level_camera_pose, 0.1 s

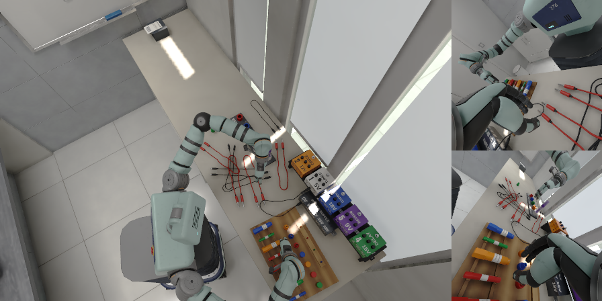R 140 1373 153, -1 100 0, 2 0 100, 26, tips 13 20 104, 18 59 105, 4 59 105. L 46 1347 484, 0 100 0, 7 0 100, 21, tips 13 -23 104, 18 -56 105, 3 -56 105. Base. Camera 1509, -8 90 42, 100 8 0
R535843288499600500502500600026t500500500i500500500m500500500 L512837371500600500507500600021t500500500i500500500m500500500 B500500500

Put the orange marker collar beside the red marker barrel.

R540848301500600500508500600027 Li500499500
